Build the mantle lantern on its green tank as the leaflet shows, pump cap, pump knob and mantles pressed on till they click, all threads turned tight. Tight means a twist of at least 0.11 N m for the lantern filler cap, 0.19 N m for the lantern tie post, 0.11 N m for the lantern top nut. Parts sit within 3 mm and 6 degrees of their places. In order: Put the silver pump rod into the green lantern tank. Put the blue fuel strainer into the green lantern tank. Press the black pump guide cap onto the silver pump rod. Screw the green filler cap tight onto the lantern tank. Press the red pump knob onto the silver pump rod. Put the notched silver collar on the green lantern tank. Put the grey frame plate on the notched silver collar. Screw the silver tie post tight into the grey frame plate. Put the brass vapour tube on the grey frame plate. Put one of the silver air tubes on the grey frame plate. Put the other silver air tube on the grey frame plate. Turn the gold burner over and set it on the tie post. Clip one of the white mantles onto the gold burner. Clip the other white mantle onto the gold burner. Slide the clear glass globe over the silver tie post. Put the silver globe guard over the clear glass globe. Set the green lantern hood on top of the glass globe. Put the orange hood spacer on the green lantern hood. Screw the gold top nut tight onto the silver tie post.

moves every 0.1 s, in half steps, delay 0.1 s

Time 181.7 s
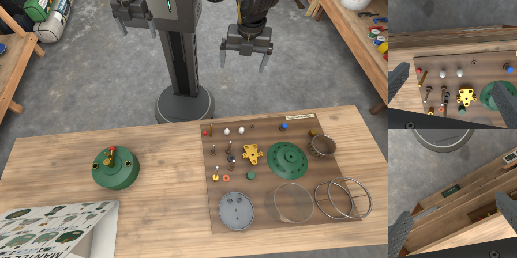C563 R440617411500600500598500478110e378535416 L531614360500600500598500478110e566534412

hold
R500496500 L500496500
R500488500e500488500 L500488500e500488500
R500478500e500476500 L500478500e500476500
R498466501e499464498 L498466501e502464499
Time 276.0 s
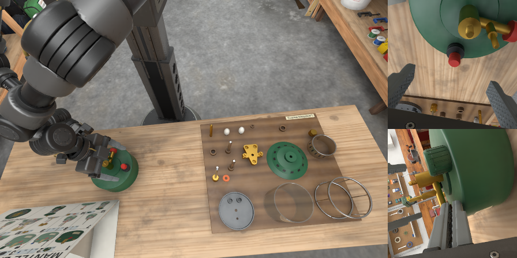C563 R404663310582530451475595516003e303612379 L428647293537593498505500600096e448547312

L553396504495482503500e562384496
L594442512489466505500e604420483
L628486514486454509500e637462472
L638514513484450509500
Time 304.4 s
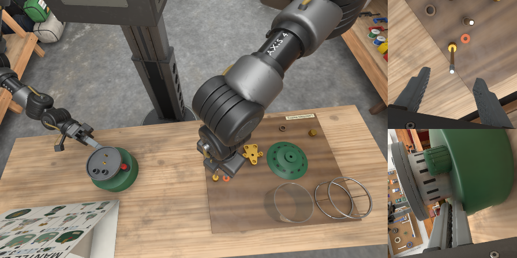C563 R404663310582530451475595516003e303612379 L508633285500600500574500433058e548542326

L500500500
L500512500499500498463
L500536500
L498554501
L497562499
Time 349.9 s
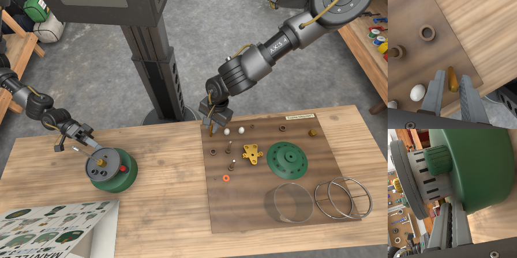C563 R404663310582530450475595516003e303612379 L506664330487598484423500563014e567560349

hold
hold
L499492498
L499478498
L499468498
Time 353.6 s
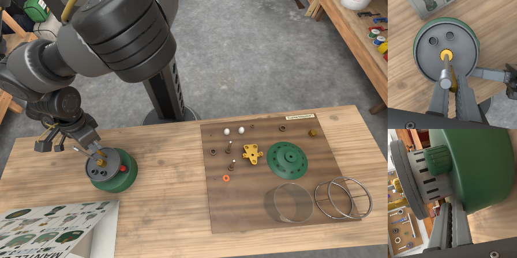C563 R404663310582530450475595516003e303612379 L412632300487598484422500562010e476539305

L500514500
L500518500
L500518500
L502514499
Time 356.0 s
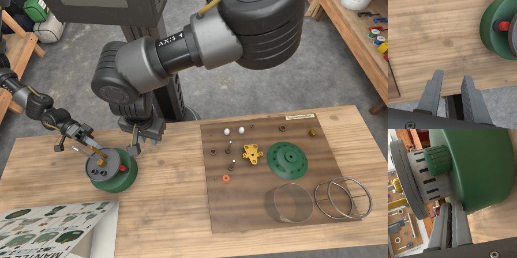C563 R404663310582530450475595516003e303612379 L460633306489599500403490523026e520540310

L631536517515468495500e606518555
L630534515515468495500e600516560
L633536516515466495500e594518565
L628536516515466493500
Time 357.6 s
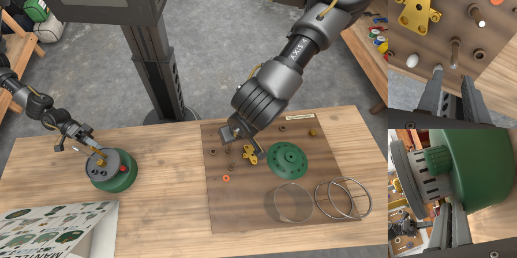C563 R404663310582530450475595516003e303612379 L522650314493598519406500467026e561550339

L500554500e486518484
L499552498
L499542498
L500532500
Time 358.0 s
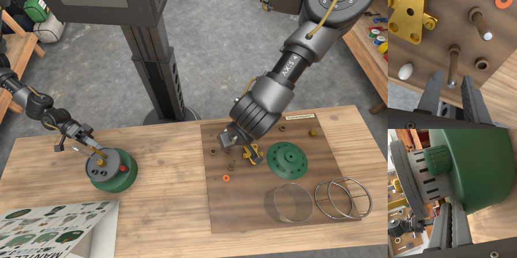C563 R404663310581530450475595516003e303612379 L522660314493598520406500467026e559554336

L500516500
L500506500
hold
hold
L500500500500500500474
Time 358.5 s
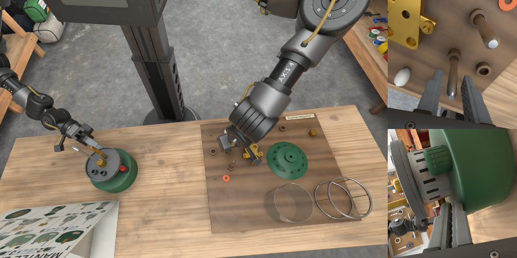C563 R404663310582530450475595516003e303612379 L522663314493598520406500467026e558556336

hold
hold
hold
hold
hold
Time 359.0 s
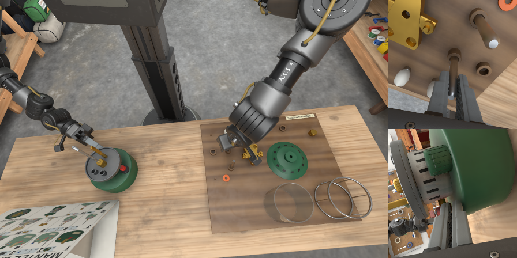C563 R404663310582530450475595516003e303612379 L522663314493598520406500467011e558556336

L497492499
L497482499
L499472498
L500470500
L489464496
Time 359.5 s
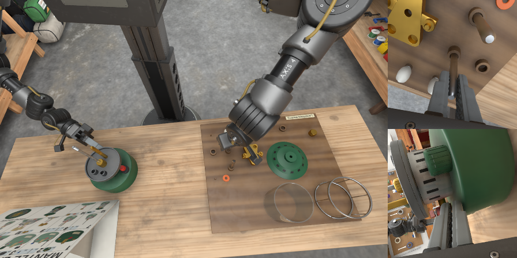C563 R404663310582530450475595516003e303612379 L522660314493598519406500467011e558555336

L471456494
L442446485
L416440479500498500500
L397432477
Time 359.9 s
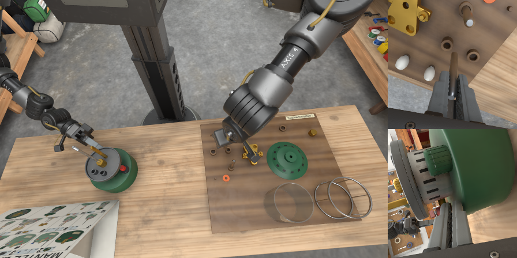C563 R404663310581530450475595516003e303612379 L517652312493598519406500467011e558551335

L387428475e437464443
L385426474e424456440
L384426472
L382426473501498502500e419452449
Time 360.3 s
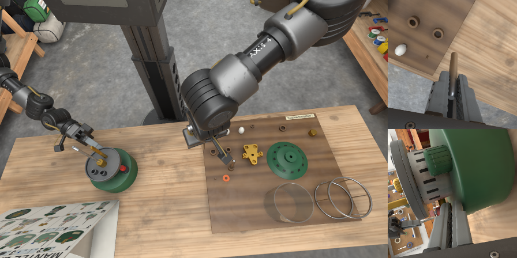C563 R404663310582530450475595516003e303612379 L495637307493598519406500466011e546544324

L385426474e408438454
L385426474e402438459
L385426474e398444465
L383426475500498500500e395440473
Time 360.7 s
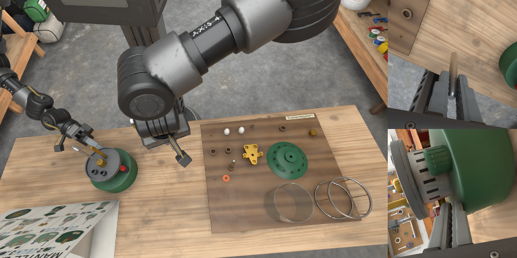C563 R404663310582530450475595516003e303612379 L472622302493598519406500465011e528533315

L385424474e392438481
L386426473e391444488
L385426474e389452494
L384426472501498502500e383444505
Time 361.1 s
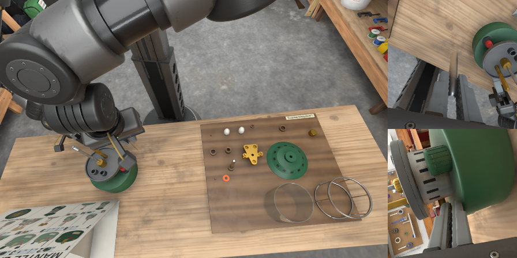C563 R404663310582530450475596516003e303612379 L448607297493598519407500465011e506521310

L384426472e377442515
L382428473
L380432474
L394472476
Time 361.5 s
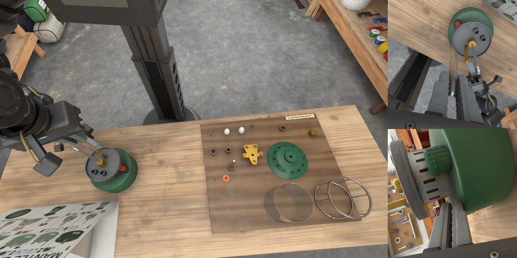C563 R404663310582530450475595516003e303612379 L424592291492598520407500464011e481510313

L414534480500498500500
L448592487
L479624492
L497628495498500501500
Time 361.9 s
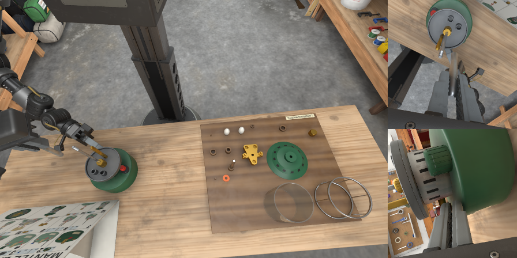C563 R404663310582529450475596515003e303612379 L406595288493598520407500463011e460515314

L504620498
L503602501
L503584501
L500564500
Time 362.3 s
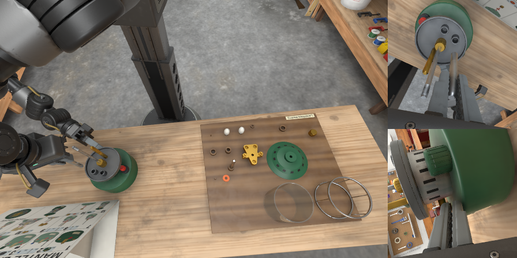C563 R404663310582530450475595516003e303612379 L406619287492598520407500463011e460531310

L502548499
L500530500
L500514500
hold
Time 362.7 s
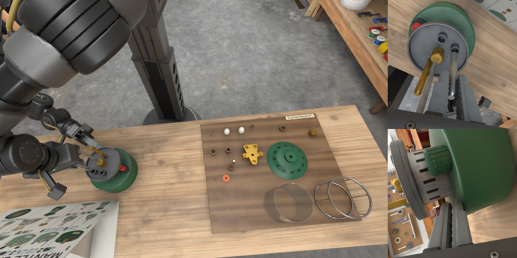C563 R404663310582530450475595516003e303612379 L406630287492598519407500463011e459538309

hold
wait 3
L502500499
hold
hold
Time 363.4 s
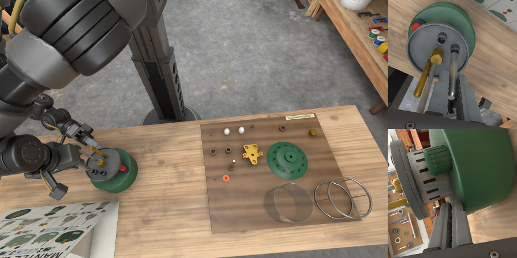C563 R404663310582530450475595516003e303612379 L406630287492598519407500463011e459538309

hold
L500502500
L499506498
L499508498502500499500
L499510498
L500510500
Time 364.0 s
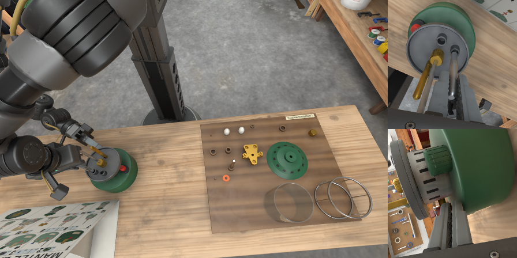C563 R404663310582530450475595516003e303612379 L406631287492598520407500463011e459539309

L500510500
L500514500
L500518500
L500520500
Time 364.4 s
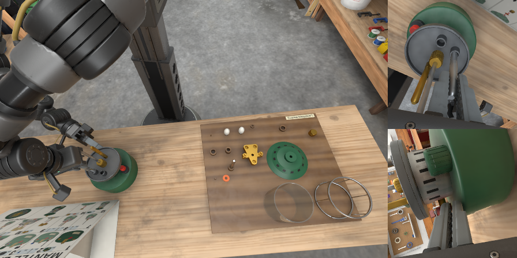C563 R404663310582530450475595516003e303612379 L406633287492598520407500463011e458541309

L500516500
L500510500
hold
hold
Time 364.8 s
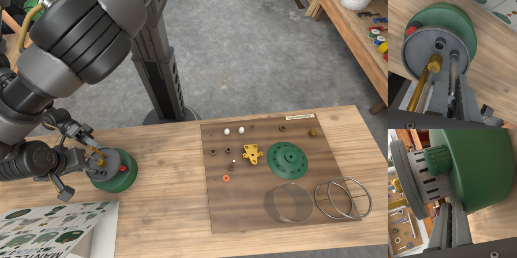C563 R404663310582530450475595516003e303612379 L406636287492598520407500463011e458543309

hold
L500502500500500500515
hold
hold
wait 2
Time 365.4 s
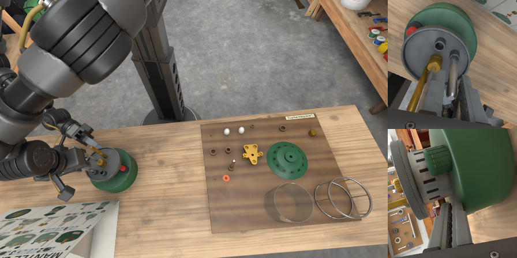C563 R404663310582530450475595516003e303612379 L406636287492598520407500463026e458543309

hold
L500496500
L499474498
L499446498
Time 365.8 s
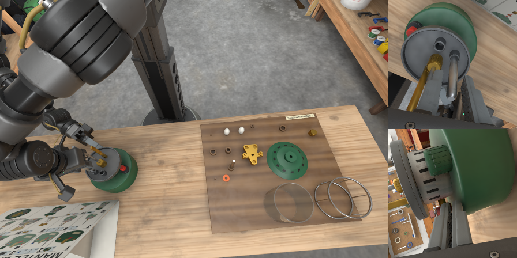C563 R404663310582530450475595516003e303612379 L406636287492598520407500463026e458543309

L499412498
L502390499
L504372500
L516372501500496500500
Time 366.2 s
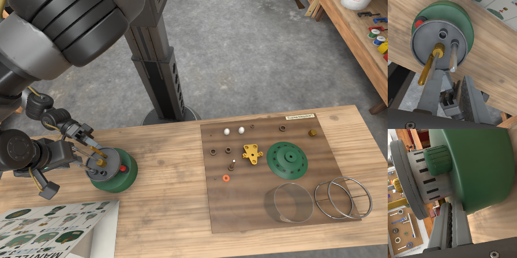C563 R404663310582530450475596516003e303612379 L406621287492598519407500463026e460532310

L554408504499488498500
L597456506499480498500e616462489
L624508507500476500500e641496481
L631542508500474500500e643520485
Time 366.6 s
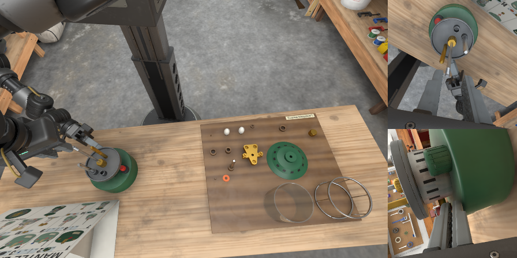C563 R403663310582529450475596515003e303612379 L416602288492598518410500456026e473519310

L629560509502472499500
L628562510499472498500
L626562510499474498500
L628560510500474500500
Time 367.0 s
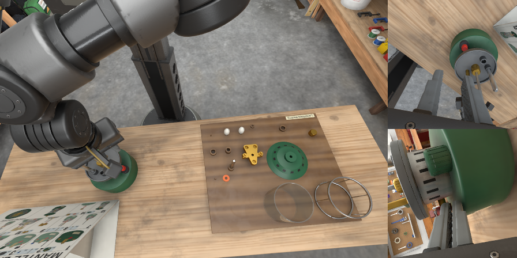C563 R404663310582530450475595516003e303612379 L442612290488598515420500440026e502525308

L629560509500472500500
L628560510500472500500e610534538
L626560510500474500500
L628558510500474500500
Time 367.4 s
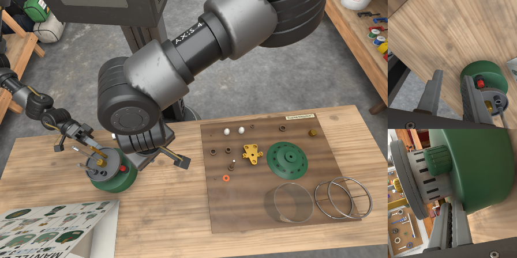C563 R404663310581530450475595516003e302612379 L468624292485598512433499426026e527534314

L629560509500474500500
L629560509502472499500
L625560509500472500500
L618556507500474500500e565530556
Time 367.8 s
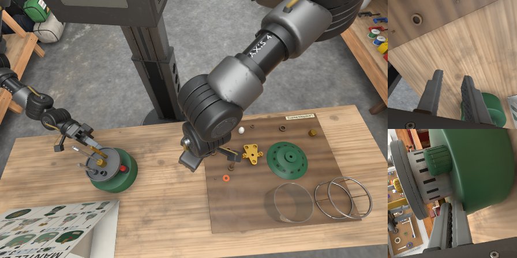C563 R404663310581530450475595516003e302612379 L495636294483598510448500414026e547542325

L605550509500478500500e551522549
L588540506500482500500
L571534505500486500500
L552524503500488500500
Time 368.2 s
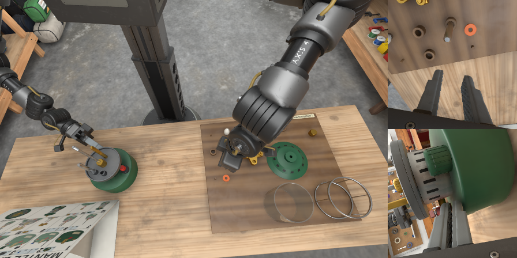C563 R404663310581530450475595516003e303612379 L516646295481598507463500407026e558547335

L529514502
hold
hold
hold
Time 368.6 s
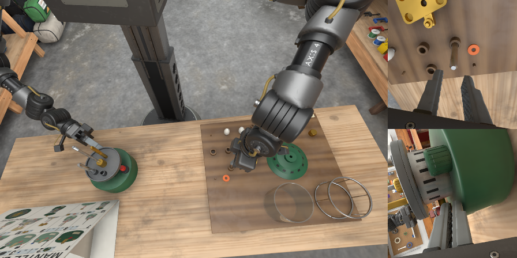C563 R404663310581530450475595516003e303612379 L524650296480598506468500405026e560549338

hold
L499520498
L499542498
L500554500
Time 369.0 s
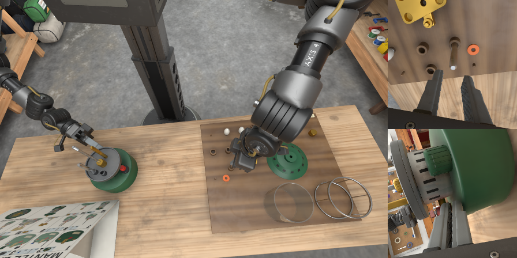C563 R404663310582530450475595516003e303612379 L523651296480598506468500405026e560550338

L498552501
L498542501
L500532500
hold
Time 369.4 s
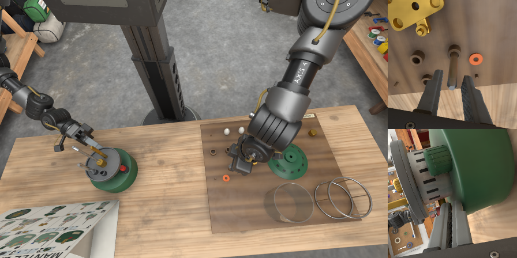C563 R404663310581530450475595516003e303612379 L523661296481598507468500405026e558555336

L498506501
hold
L500500500
hold
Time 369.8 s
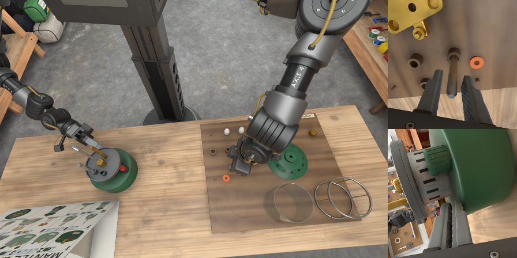C563 R404663310582530450475595516003e303612379 L523663296481598506468500405026e557556335

L499500498500500500474
hold
hold
L500500500
hold
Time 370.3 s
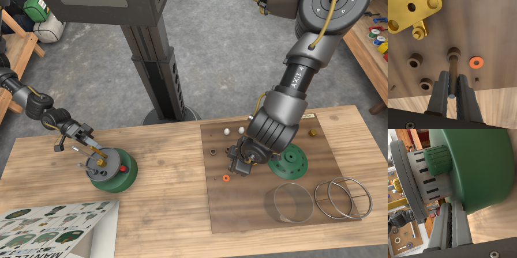C563 R404663310582530450475595516003e303612379 L523663296480598506468500405011e557556335

hold
L500494500
L500482500
L499472498
L500468500
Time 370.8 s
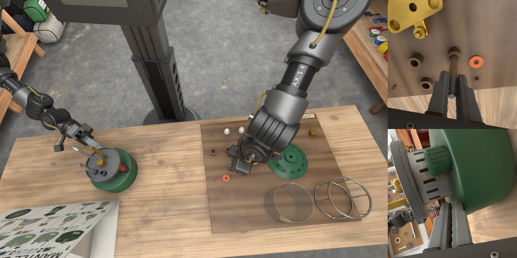C563 R404663310582530450475595516003e303612379 L523662296480598506468500405011e558555336

L488468499e502478499
L468468497
L438468493
L410468491
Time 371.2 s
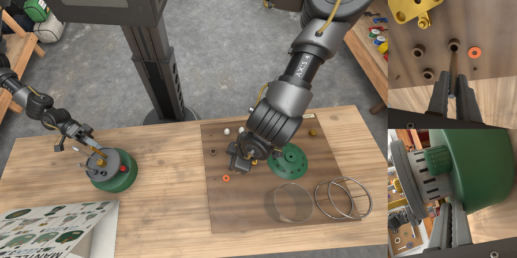C563 R404663310581530450475595516003e303612379 L521655296480598506468499405011e558551336

L387468488
L378468488
L373468488e433486445
L372466489e427480441
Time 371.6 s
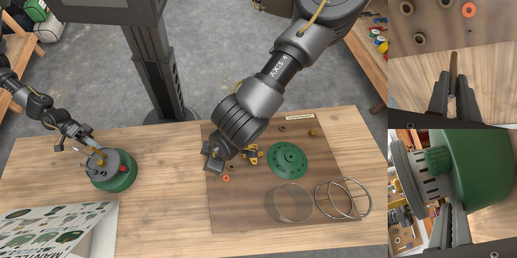C563 R404663310581530450475595516003e303612379 L500649294481598506468500405011e550550328

L373466488
L373466488
L373468488
L373468488
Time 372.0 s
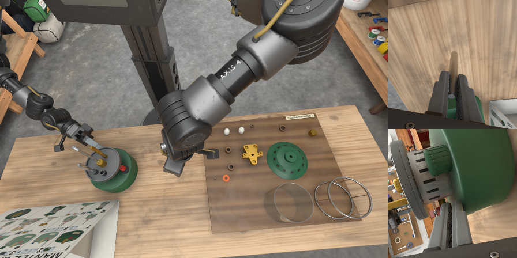C563 R404663310582530450475595516003e303612379 L474642291481598506468500405011e534547316

L371466487e398484459
L373466488e394478465
L373466488e390480471
L379468490e393486479
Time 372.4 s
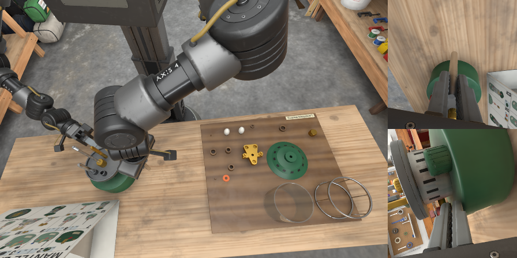C563 R404663310582530450475595516003e303612379 L448635289481598506468500405011e513544308

L389472489e401490486
L401474490e411488493
L414480491e420488497
L429484493
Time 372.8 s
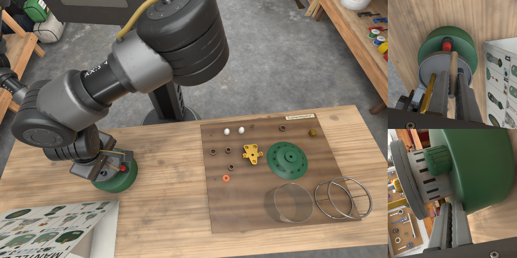C563 R404663310582530450475596516003e303612379 L425629287481598507468500405011e493541305

L449498495
L472514495
L488518497
hold
